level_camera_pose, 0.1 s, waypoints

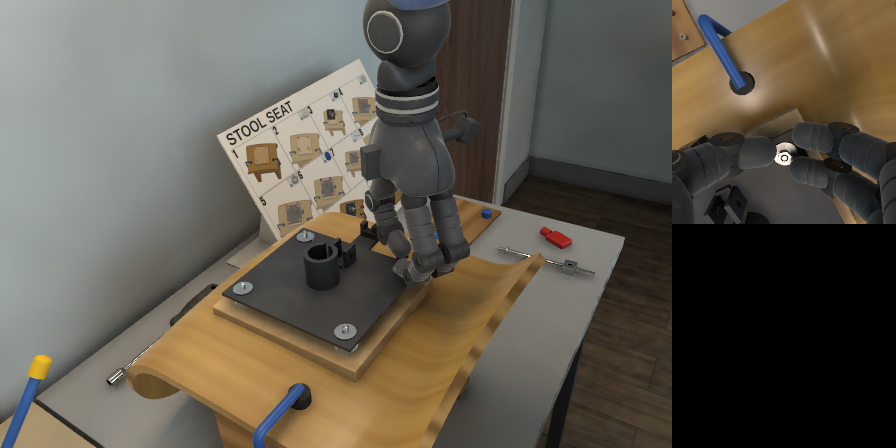R 57 393 524, 1 100 0, 42 0 -91, 11, tips 0 -17 159, 15 15 160, -15 16 160. Base. Camera 625, -4 54 84, 100 7 0
R514598381501600500542500409011t500500500i500500500m500500500 B500500500

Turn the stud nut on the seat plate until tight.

R513598382501600500585499447011
